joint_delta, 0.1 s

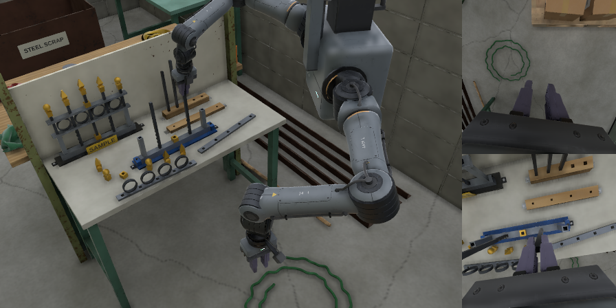R joints 109 42 -124 92 -72 -1 15, 555 -357 270, 14 -22 -97, -84 -54 0, 12. L joints 82 87 -103 113 -71 -8 48, 331 474 175, 0 0 -100, 92 38 0, 26. Torso joints 469. Base. Camera 411 1201 1260, -2 -75 -66, -100 7 -5

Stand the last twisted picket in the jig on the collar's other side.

R497500500499502498500488 L500500500499500500500500 B500500500
